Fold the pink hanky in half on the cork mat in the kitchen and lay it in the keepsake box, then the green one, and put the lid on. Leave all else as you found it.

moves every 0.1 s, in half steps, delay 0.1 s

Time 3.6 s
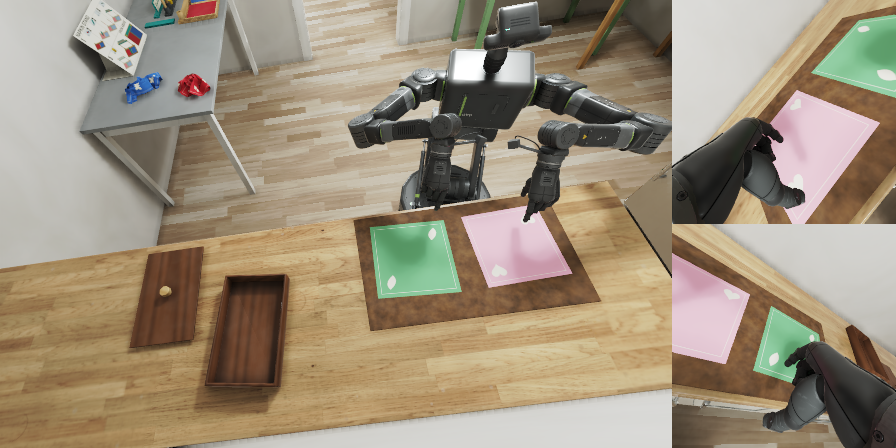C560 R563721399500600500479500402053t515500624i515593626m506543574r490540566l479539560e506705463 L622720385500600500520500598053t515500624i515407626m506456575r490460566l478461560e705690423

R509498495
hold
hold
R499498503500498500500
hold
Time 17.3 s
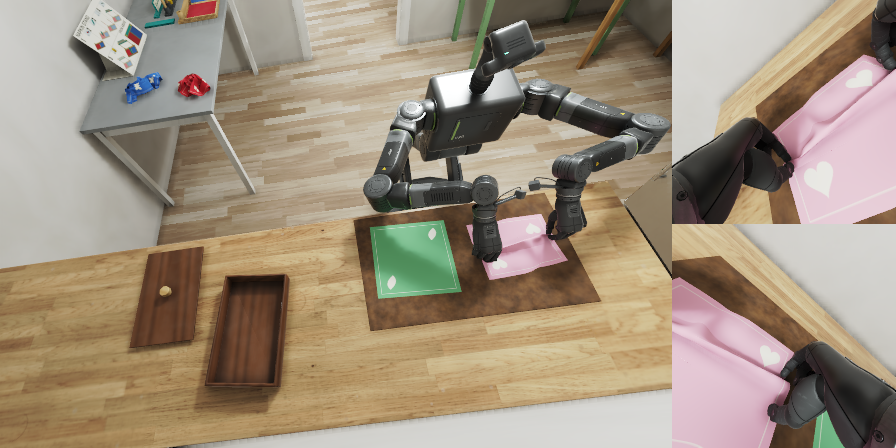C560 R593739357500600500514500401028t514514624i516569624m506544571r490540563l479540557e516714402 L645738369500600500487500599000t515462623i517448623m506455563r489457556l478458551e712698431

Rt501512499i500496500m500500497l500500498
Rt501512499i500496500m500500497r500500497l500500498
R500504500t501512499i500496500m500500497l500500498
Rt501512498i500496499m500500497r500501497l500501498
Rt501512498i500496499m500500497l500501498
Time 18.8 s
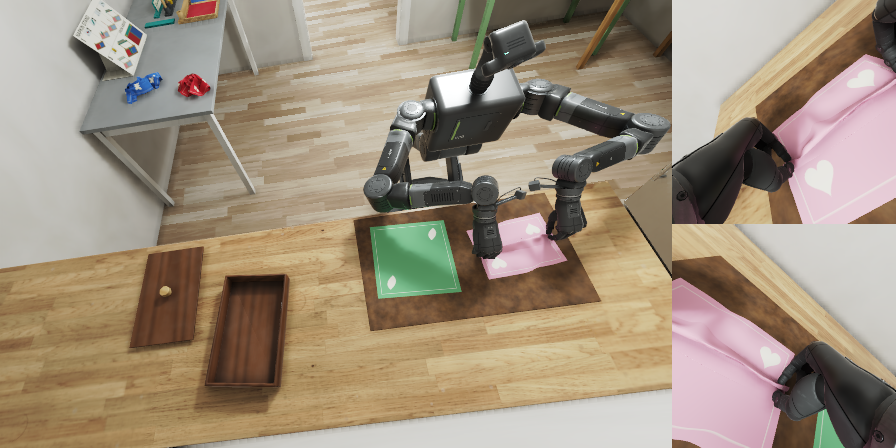C560 R593739357500600500514500401003t515532623i517555623m507545563r490543556l478542551e516714401 L645738369500600500487500599000t515462623i517448623m506455563r489457556l478458551e712698431

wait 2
Ri500499500
hold
Ri500499500
Rt501505499i500499500
hold
R498500501i500499500
Ri500498500
hold
Rt500504499
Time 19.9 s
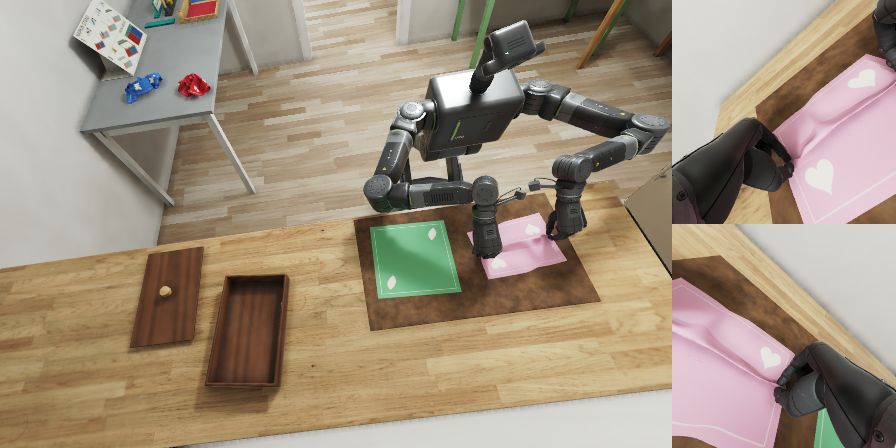C560 R593739357500600500514500401000t516537622i517552623m507545563r490543556l478542551e516714401 L645738369500600500487500599000t515462623i517448623m506455563r489457556l478458551e712698431

R498498501t500505499i500498499
R498494505 L500494504
R498486513i500497499 L499488507
R496476523 L497480511
R496466530 L497474515
R496464534t501505499 L495470516
R496464534 L497470515
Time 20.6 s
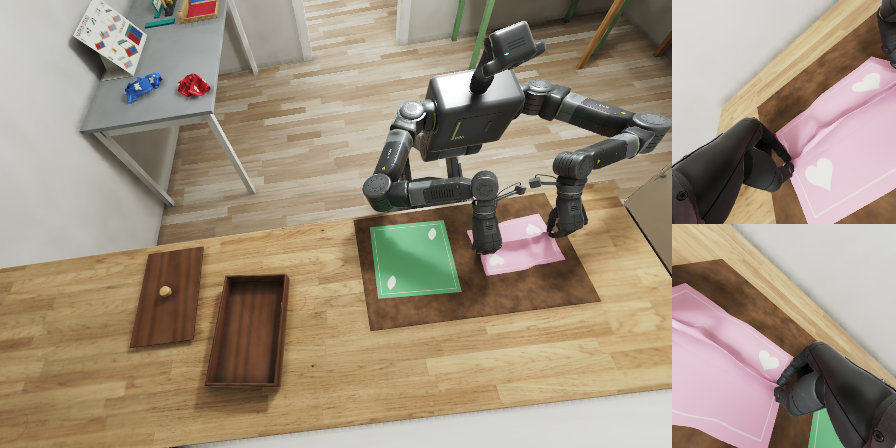C560 R592737359500600500514500401000t515537623i517552623m507545563r490543556l478542551e515712402 L645736370500600500487500599000t515462623i517448623m506455563r489457556l478458551e712697431

R497472527 L496478514501500502500
R498484513499500498500i501496499 L498488508
hold
hold
R499498503t500506498i500495498
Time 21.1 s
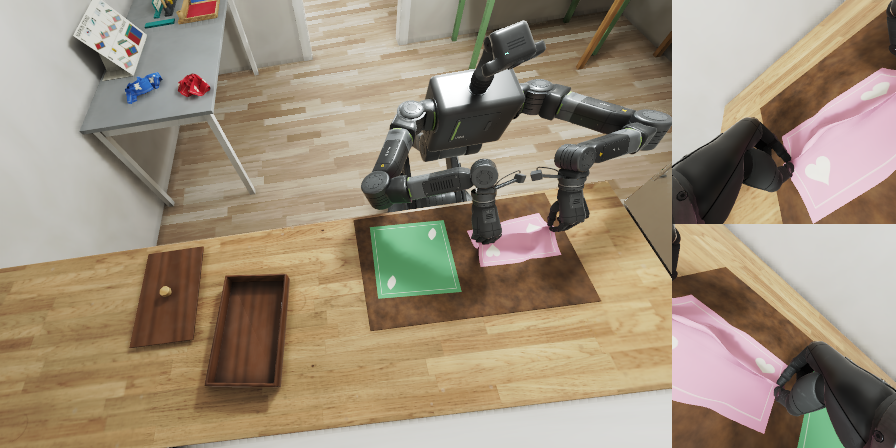C560 R592731365501600500514499401000t516538623i517552624m507545563r490543556l478542551e514710402 L645731372499600501487499599000t515462623i517448623m506455563r489457556l478458551e712695431

hold
hold
R499496503 L499498503
R500496504 L497498504
hold
hold
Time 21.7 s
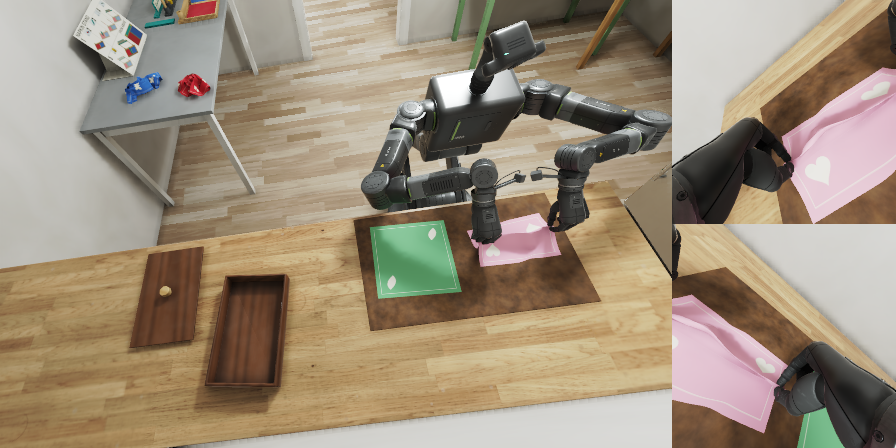C560 R592731365501600500514500401000t515538623i517552624m507545563r490543556l478542551e514710402 L645731372499600501487499599000t515462623i517448623m506455563r489457556l478458551e712695431

hold
R498470517 L498470517
R494442531 L497442531
R494420542500500500500e494434506 L495420541
R494426540e489418513 L494424540e499458510
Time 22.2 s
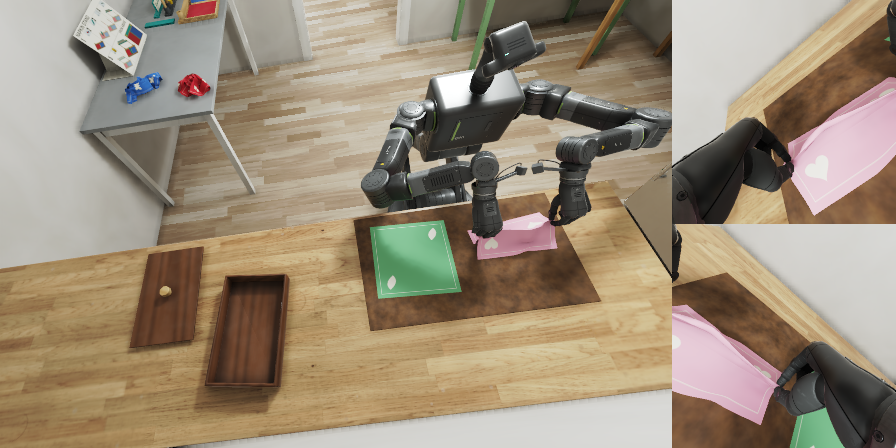C560 R591724368501600500514499401000t515538623i517552624m507545563r490543556l478542551e514707402 L644724376499600501487499599000t515462623i517448623m506455563r489457556l478458551e712693432

R496438525e488422516 L496436525
R500456504503500501500e495444512 L497456504
R504486470504500500500e504476503 L504486470504500500500
R508510443507500501500 L508510441505500502500
R510526426507500501500 L511526425507500501500
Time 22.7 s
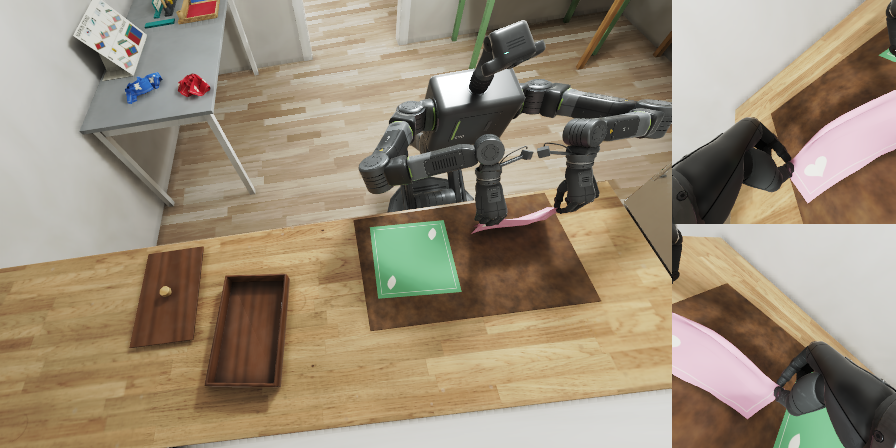C560 R591714369500600502514502401000t515538623i517552624m507545563r490543556l478542551e513692404 L644714377499600502487498599000t515462623i517448623m506455563r489457556l478458551e711686433

R512530423505500502500 L510530424507500501500
R511530425504500500500 L510530426505500502500
R511530428504500500500 L511530428505500502500
R508532432504500500500 L511532432e473514476
R509534438505500502500 L507536439504500500500
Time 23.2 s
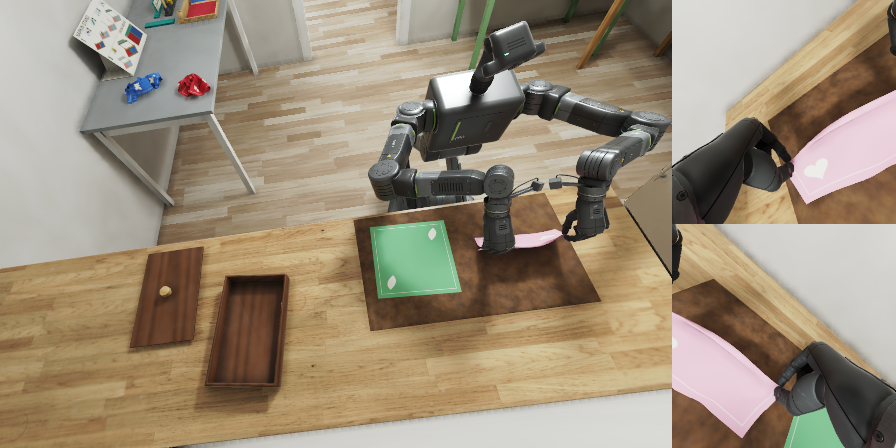C560 R594722351500600508514508401000t515538623i517552624m507545563r490543556l478542551e520696401 L646721358498600508487492599000t515462623i517448623m506455563r489457556l478458551e705691427

R508536443504500500500 L508536443504500500500
R506538449504500500500 L506538449504500500500
R505540451503500501500 L507540450503500501500
R507538450503500501500 L508540452503498501500
R508538452504500500500 L507540450505500502500
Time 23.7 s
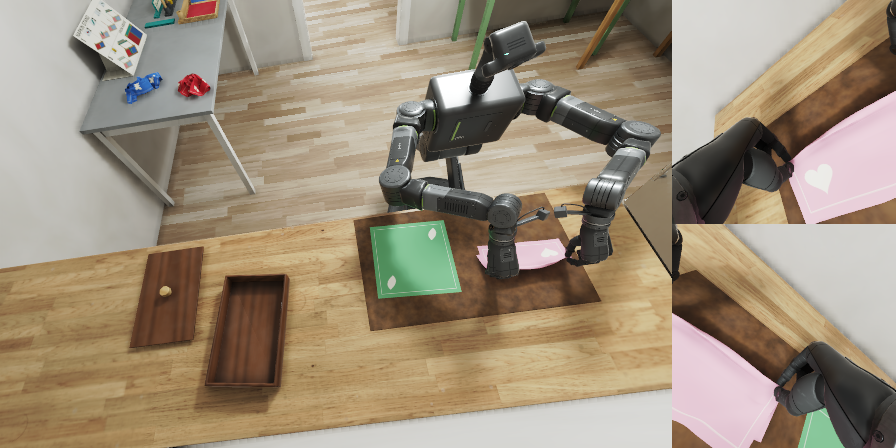C560 R596731338499599512514512402000t515538623i517552624m507545563r490543556l478542551e527699398 L648731345498599512487487598000t515462623i517448624m506455563r489457556l478458551e699695422

R507536455504500500500 L507536455
R504524470503500501500 L502524471503500501500
hold
hold
hold
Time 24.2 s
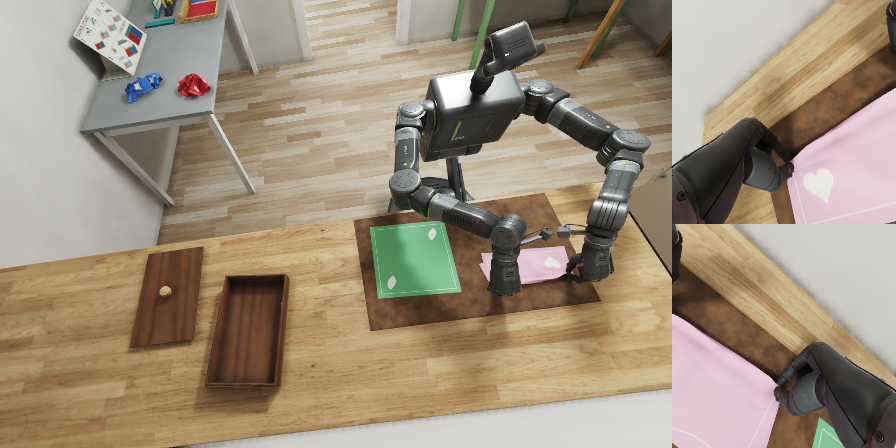C560 R597738330498599515514515402000t515538623i517552624m507545563r490543556l478542551e534702396 L649738337497599516487484598000t515462623i517448624m506455563r489457556l478458551e693699418

hold
L500498500
hold
hold
hold
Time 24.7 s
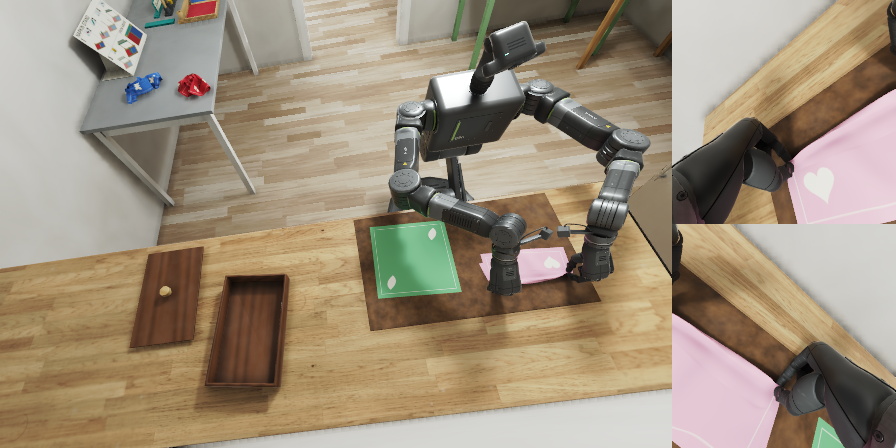C560 R597737330498599515514515402000t515538623i517552624m507545563r490543556l478542551e534702397 L649737337497599515487485598000t515462623i517448624m506455563r489457556l478458551e693699418

R499498503
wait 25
R504462523499504498500 L505462509498506496500
R508428544498510496500 L511428517499510494500e502462508
R513404557497514495500 L514404522498514492500e500448509
R513410557499514494500 L515410519498516492500
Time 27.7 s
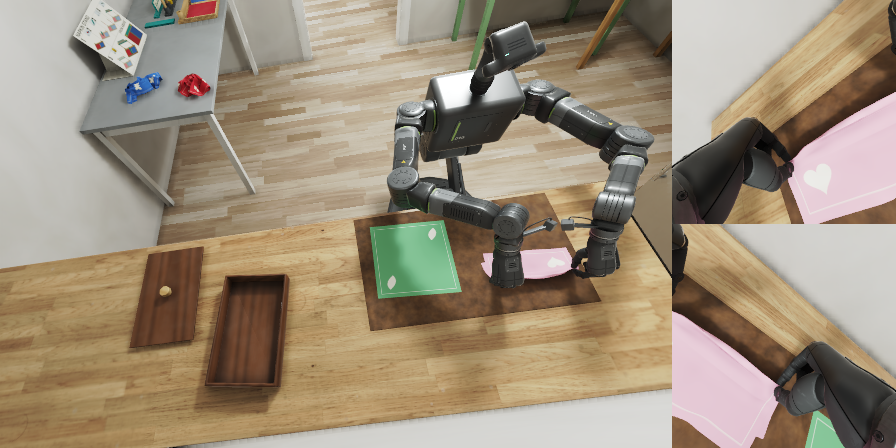C560 R598729334501599514511514402000t515538623i517552624m507545563r490543556l478542551e533699397 L651729338500599515490485598000t515462623i517448624m506455563r489457556l478458551e694696419

R516424553498516492500 L516424509497520490500
R518438549497518490500 L517436498496522489500
R524454548495522491500 L518452488495526487500
R529464548494524489500 L519464480494528485500
R535474547492526490500 L519476476491530484500
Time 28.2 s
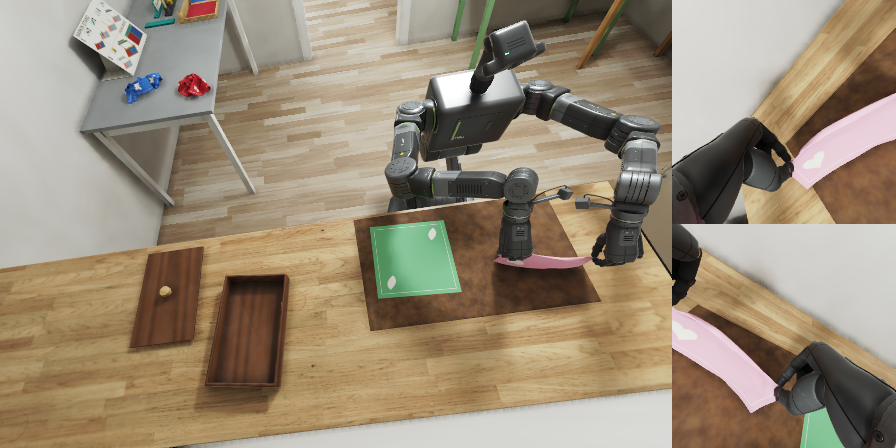C560 R603714346509599510496510401000t515538623i517552624m507545563r490543556l478542551e532691399 L655714338512599511507489599000t515462623i517448624m506455563r489457556l478458551e693688420

R537480546491528489500 L517480472490532485500
R541482546490528490500 L514482472488534486500
R543482545488528491500 L512482473486534487500
R546482543489528492500 L510484476484534488500
R551482543487530493500e545462507 L508484477483534489500
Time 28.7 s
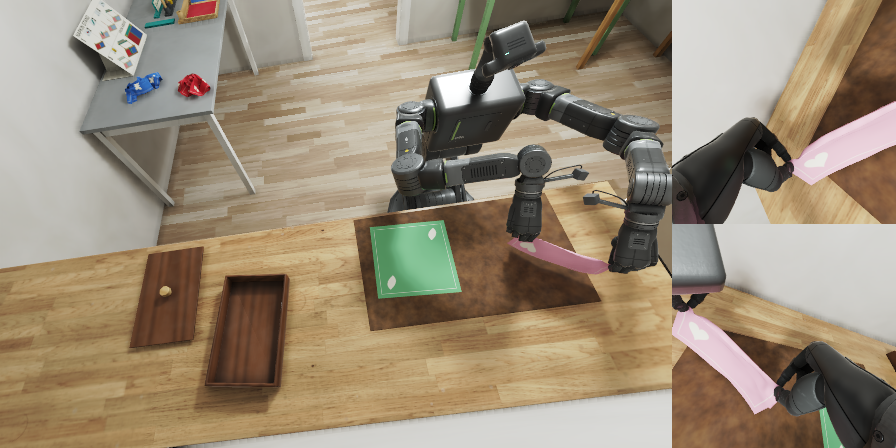C560 R613709356519598498474503403000t515538623i517552624m507545563r490543556l478542551e536688399 L659709331524597497533495594000t515462623i517448624m506455563r489457556l478458551e691687420

R553482542487530493500e550444516 L506484478484534491500e504506498
R554482541485530494500e556430524 L505482479484534491500e506504503
R554482536486530496500e564432529 L502480483483534494500e508506502
R558484534485530497500e577432535 L501484486481536494500e515512503
R560482533485530497500e585436542 L499482487479536495500
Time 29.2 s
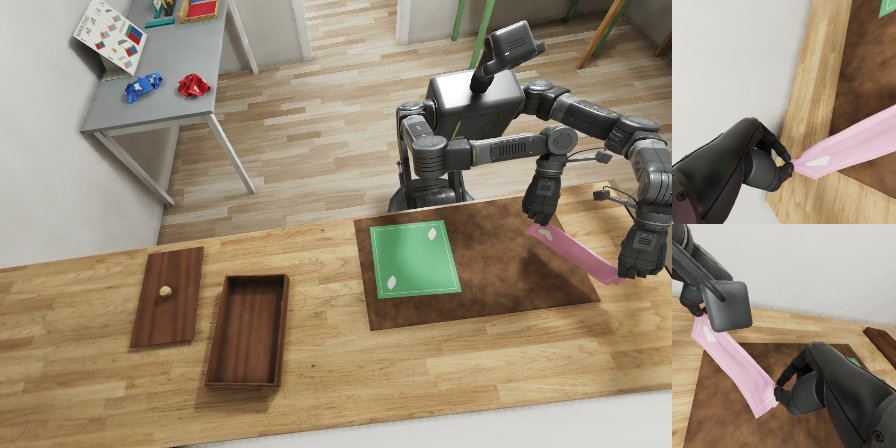C560 R626706365521596482451494413000t515538623i517552624m507545563r490543556l478542551e549675403 L661706325527593476558504581000t515462623i517448624m506455563r489457556l478458551e693688420

R563484532484530500500e590452544 L500486488480534497500
R564482529482530501500 L497482490478534498500
R559484525483528502500 L496484493481532499500
R539488517489518501500 L496488497487522501500
hold
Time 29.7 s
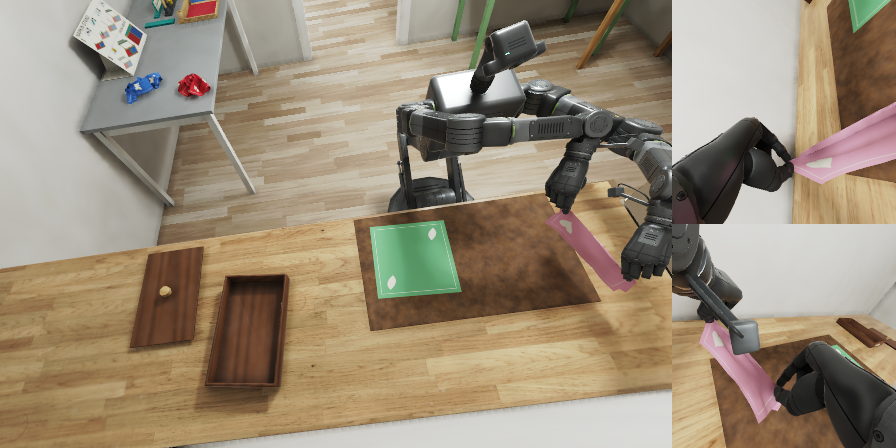C560 R641702371514592465432483429000t515538623i517552624m507545563r490543556l478542551e571664413 L661702321519587454579514560000t515462623i517448624m506455563r489457556l478458551e698692422

L496496500
R494498501499500498500
hold
hold
hold
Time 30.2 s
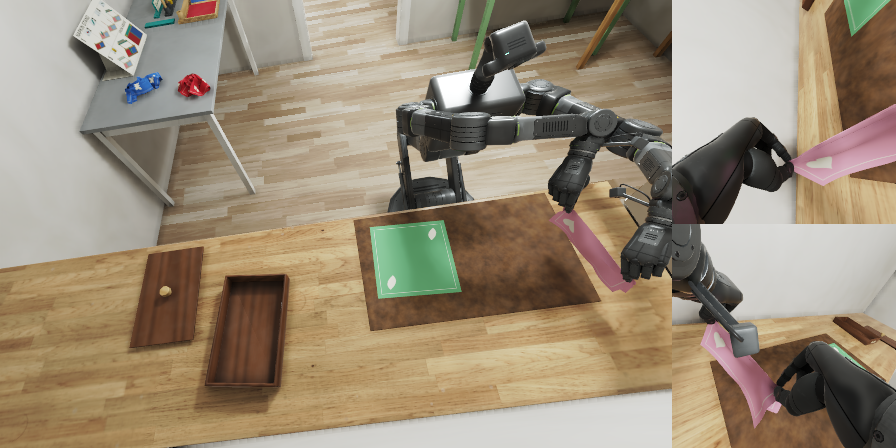C560 R642702371514592463430483430000t515538623i517552624m507545563r490543556l478542551e575665414 L660702320518586453580515559000t515462623i517448624m506455563r489457556l478458551e698693422

hold
B501497499
B503492497
B505484494
B507476491
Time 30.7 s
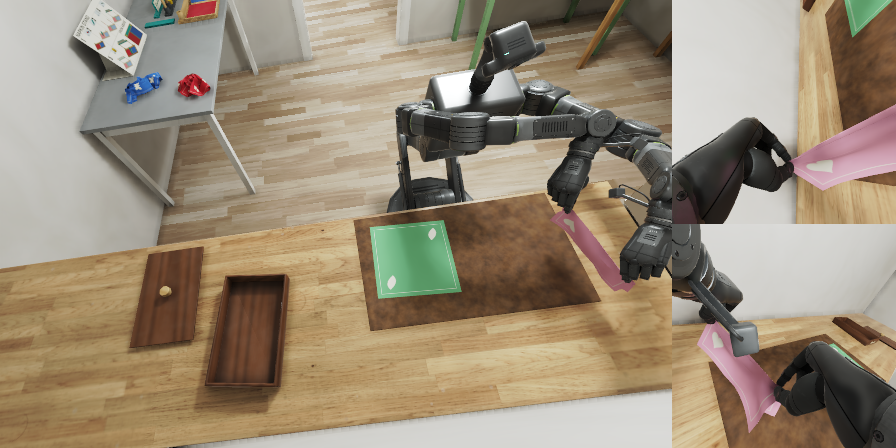C560 R640702370513592463430482431000t515538623i517552624m507545563r490543556l478542551e573665413 L658702319518586453580516558000t515462623i517448624m506455563r489457556l478458551e697693421

B510469488
B512462485
B514456483
B516450481
B517446479
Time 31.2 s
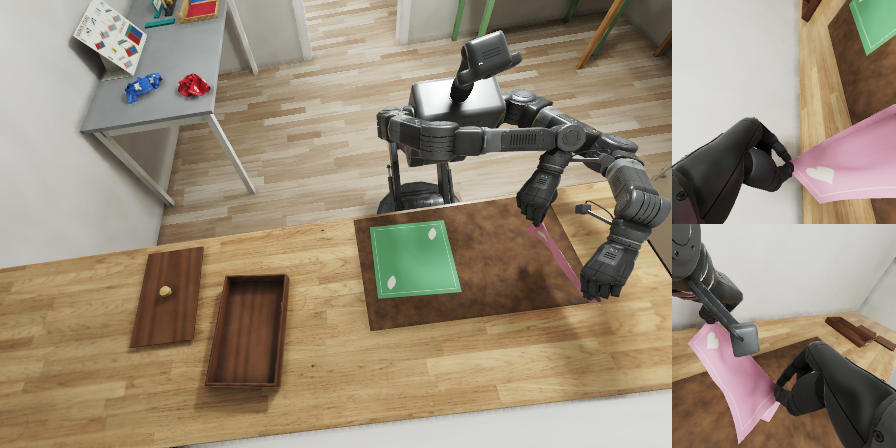C560 R615702360512592463427483434000t515538623i517552624m507545563r490543556l478542551e552665407 L631702309515586452583515554000t515462623i517448624m506455563r489457556l478458551e676693409

B518441477
B519437476
B521433474
B521431473
B522429473
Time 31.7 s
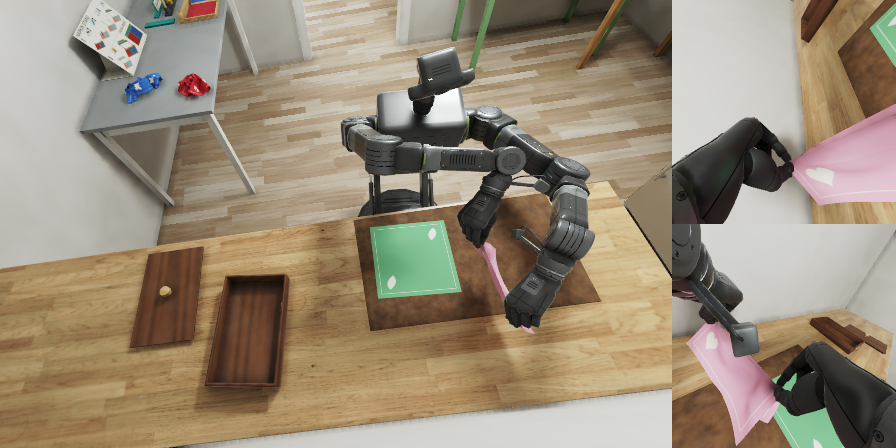C560 R572702346508592462421483441000t515538623i517552624m507545563r490543556l478542551e515665399 L583702294511586451587515547000t515462623i517448624m506455563r489457556l478458551e639693390

B522428473
B522428473
B521429472
B521431473
B520434474
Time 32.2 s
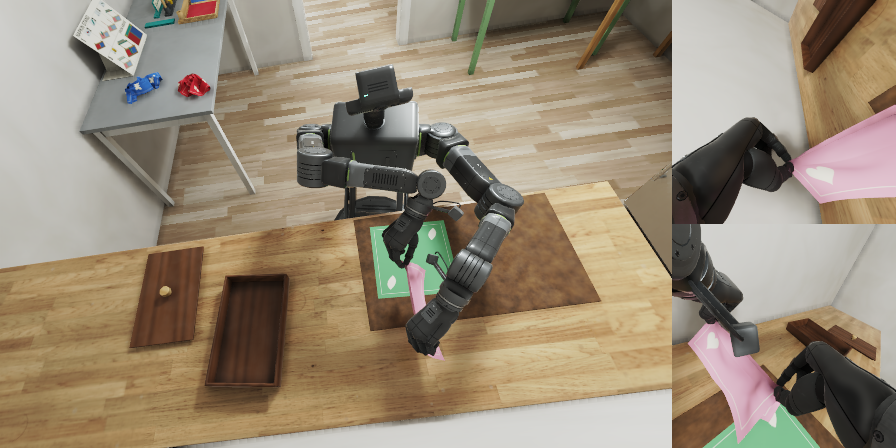C560 R521702334505592461416483449000t515538623i517552624m507545563r490543556l478542551e470665393 L526702281506586450591515538000t515462623i517448624m506455563r489457556l478458551e592693372

B520436476
B519440477
B517444479
B515450481
B514455483
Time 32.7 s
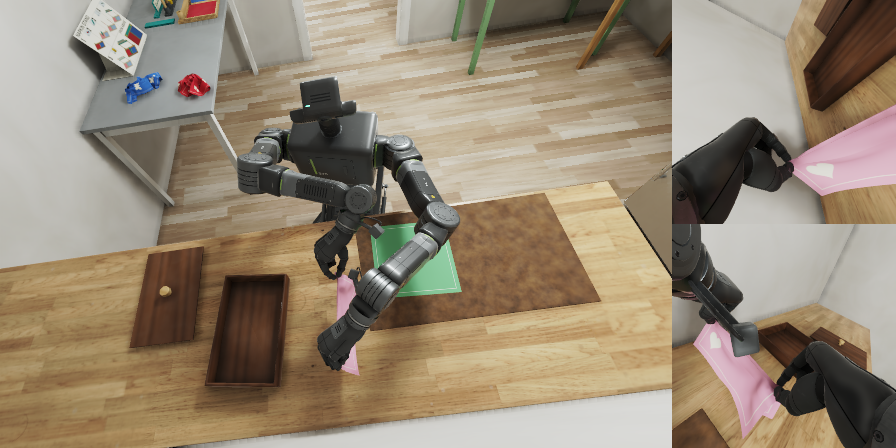C560 R480702329502592461412483455000t515538623i517552624m507545563r490543556l478542551e430665391 L482702275503586450594515531000t515462623i517448624m506455563r489457556l478458551e550693360

B513462485
B510468488
L504498503500502500500 B508475490
L502498504 B506482493
B503490496
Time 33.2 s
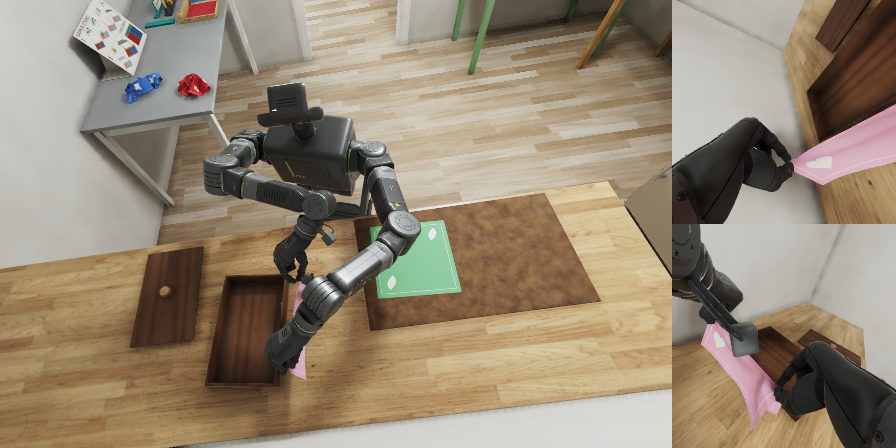C560 R452702327500592461410483460000t515538623i517552624m507545563r490543556l478542551e406665392 L451702274500586450596515525000t515462623i517448624m506455563r489457556l478458551e524693355

hold
hold
hold
hold
hold
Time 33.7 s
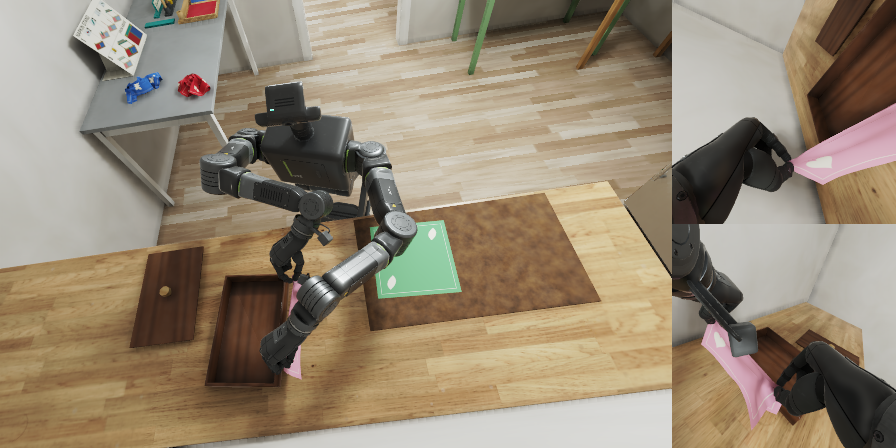C560 R451702328499592461410482461000t515538623i517552624m507545563r490543556l478542551e403665392 L449702274499586449596515524000t515462623i517448624m506455563r489457556l478458551e521693354

hold
hold
hold
hold
hold
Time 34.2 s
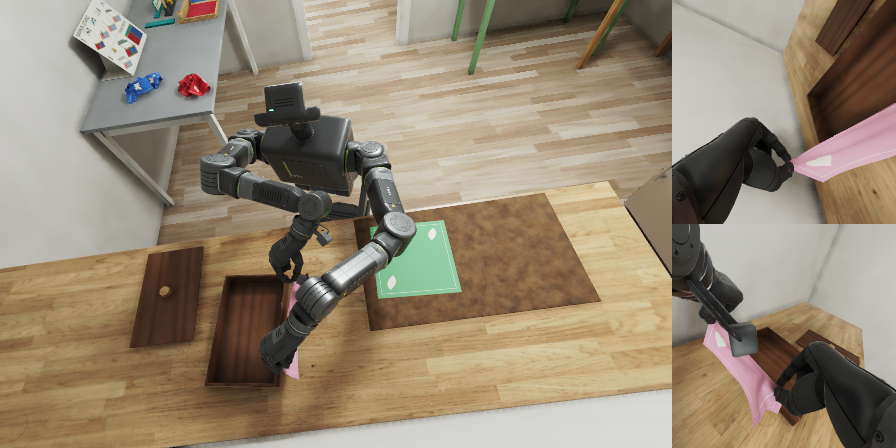C560 R450702327499592461410483461000t515538623i517552624m507545563r490543556l478542551e403665392 L449702274499586450596515524000t515462623i517448624m506455563r489457556l478458551e521693354

hold
hold
hold
hold
hold
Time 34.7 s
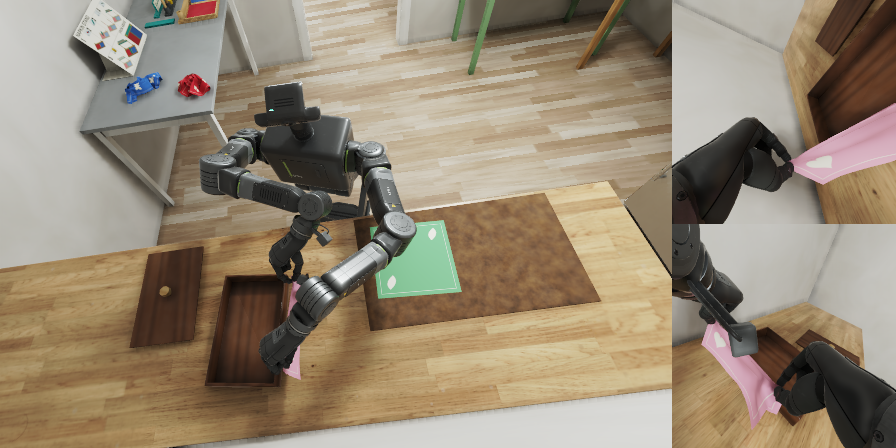C560 R450702327499592461410483461000t515538623i517552624m507545563r490543556l478542551e403665392 L449702274499586450596515524000t515462623i517448624m506455563r489457556l478458551e521693354

R479528507 L482528508
R458558511500498500500 L461558512500498500500
R437572510501498497500 L441574512501498497500
R428564506e428514498 L429564507501498497500
R421554505501498497500e431502508 L420554508501498497500
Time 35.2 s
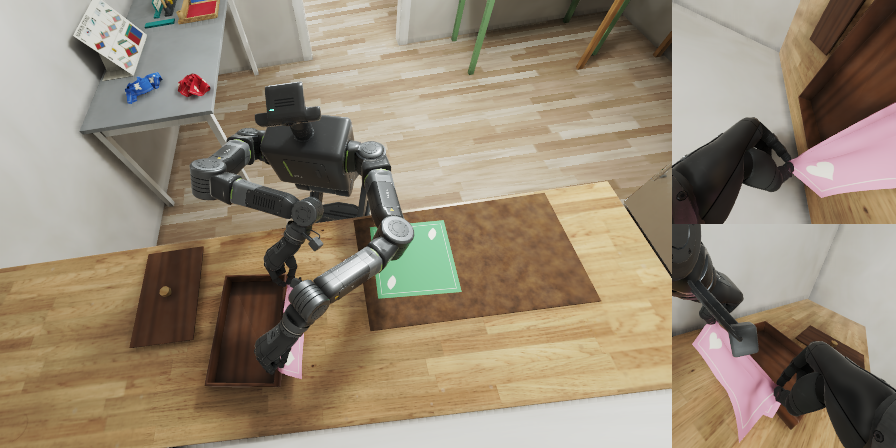C560 R442712328500592461410483460000t515538623i517552624m507545563r490543556l478542551e395667391 L441712275500587450596514525000t515462623i517448624m506455563r489457556l478458551e520697353

R419548506502498499500e428500514 L419548506
R416544505503498496500 L419544506501498497500
R420542503 L421542502
R423540501503500496500 L424542503500498496500
R432538501 L431540504
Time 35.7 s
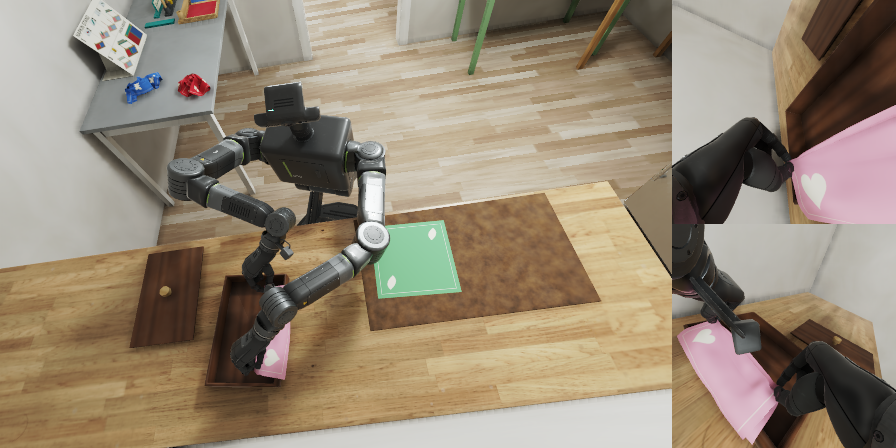C560 R423724329503592462410486458000t515538623i517552624m507545563r490543556l478542551e377669394 L422724275503587451596512527000t515462623i517448624m506455563r489457556l478458551e504701352

R437538502502500499500 L438536504
R446538502 L447536504499498498500
R449536503502500499500 L449536503
R453534501501500497500 L454536503
R467522502 L470522503500500500500
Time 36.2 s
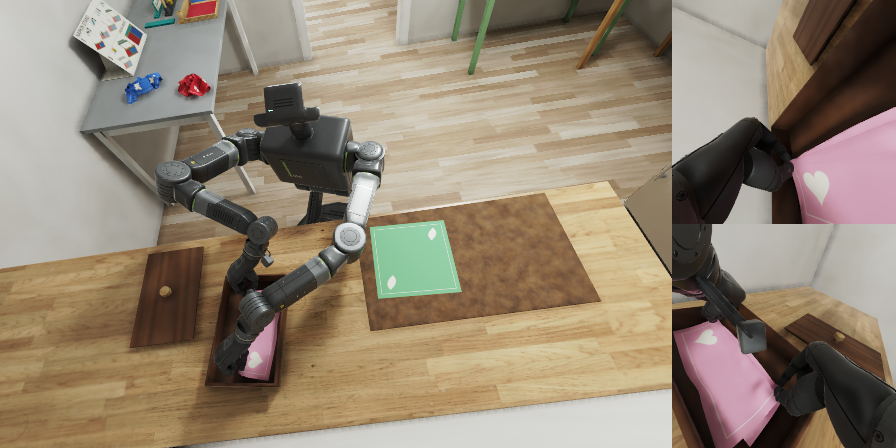C560 R409734329504593463410488458000t515538623i517552624m507545563r490543556l478542551e365674396 L408734276505587451595510528000t515462623i517448624m506455563r489457556l478458551e489704354

hold
L502496504
Rt500503500i500498500
Rt500501500i500501500m500500502r500500502l500499502
Rm500499503r500499503
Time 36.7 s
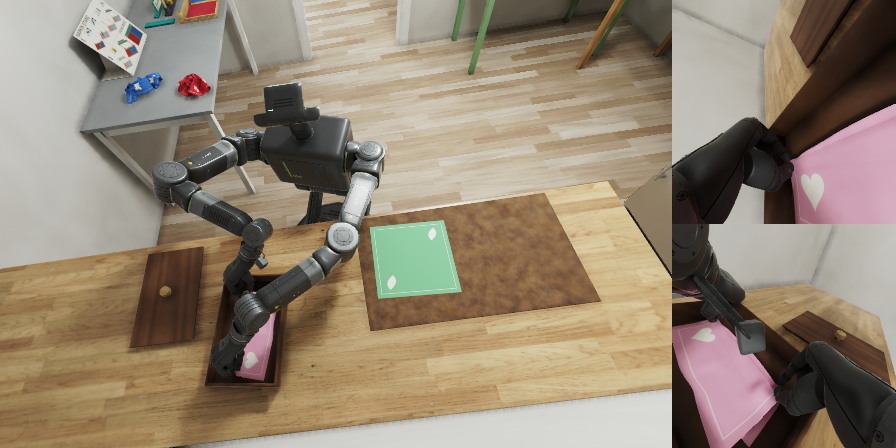C560 R406736329505593463410488458000t515538623i517552624m507545563r490543556l478542551e361676397 L405736276505587451595510528000t515462623i517448624m506455563r489457556l478458551e484705355

Rt500502500i500498500m500499503l501499503
R500498500m500500502
Rr500500501
Rt501504499i501497499
Ri501496499
hold
Rt501504499
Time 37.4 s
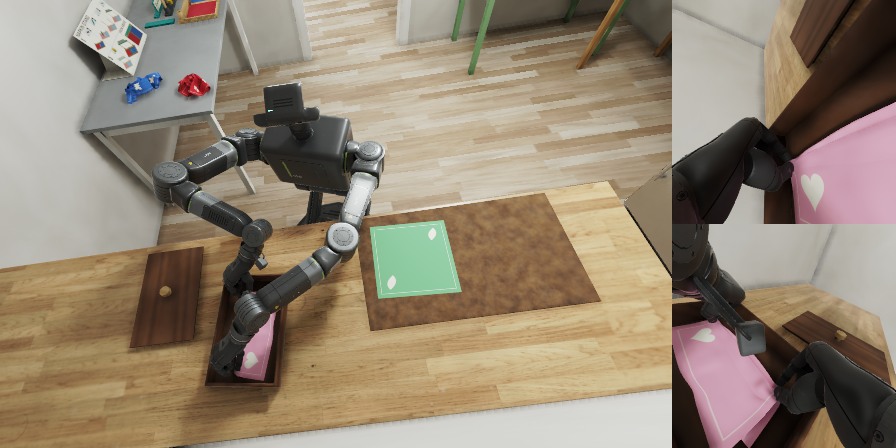C560 R406736329505593463410488458000t515538624i517552625m507544566r490542559l479541554e361676397 L405736276505587451595510528000t515462623i517448624m506455563r489457556l478458551e484705355

Rt501505499i500496499r499500499l500500499
hold
Ri501495498m500500499
Rt501506498i501494498
hold
Rt501506498
Ri501494498r500501499
Rt501507498m500500499l500501499
Ri501493498
hold
Rt501508498r500500499
Ri501493497m500500499
Rt501509497i501492497
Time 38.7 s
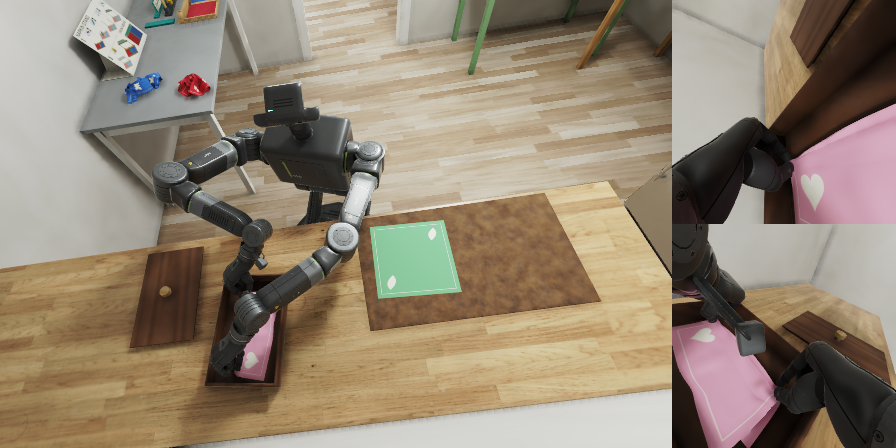C560 R406736329505593463410488458000t514538624i517551625m507544565r490542557l478542552e361676397 L405736276505587451595510528000t515462623i517448624m506455563r489457556l478458551e484705355

Rr500501499l500500499
Rt502509497m500501499
R503496501t501507498i501494498m500500501r500500501l501500500 Lt501496499i501502499m500500501r500500501l500500501
Rt501501499i500501499m500499505l501500501 L501496502t500501500i499497500m500500502r500502504l501501504
R501494502t501495500i499509500m500498508r500499505l501499505 L501494502t500506501i499492501m500503507r500502508l501502507
R501494502t501493500i499511500m499500506r500498508l501498507 Lt500508502i498491502m500501506r500502508l500502504
R501492502i499510501m499501504 L502492504m500500505
Rm500500502r500499504l500499504 Lm500500502l500500502
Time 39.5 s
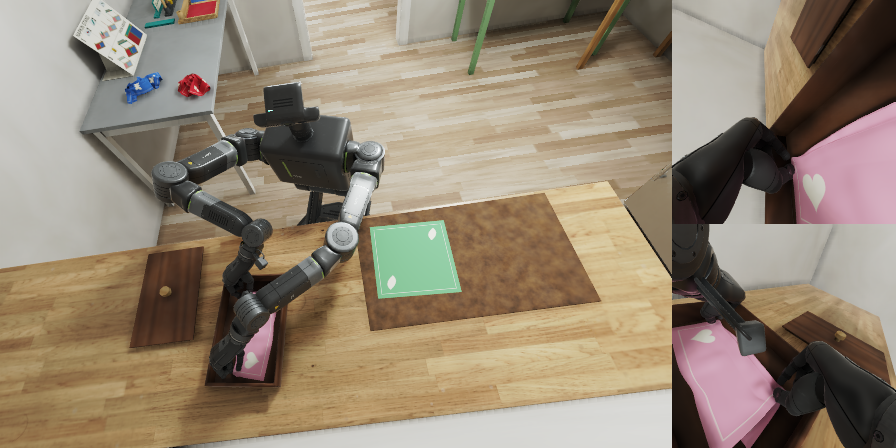C560 R406735329505593463410488458001t515534624i516558625m507543570r490541561l479540556e361676397 L405735276505587451595510528002t515466624i516441625m506457569r490459563l478460557e484705355

R501494502m500500502r500500502 L502492504t500501500m500500502r500500501
R501494502i499500500m500500502 Lm500500502
R501478502m500500502 L502478504m500500502l501500501
R501452502 L502452504m500500502
R498434505500496500500t500494500i500506499 L507432505502498499500t500505500i500494500m500500502e485456510
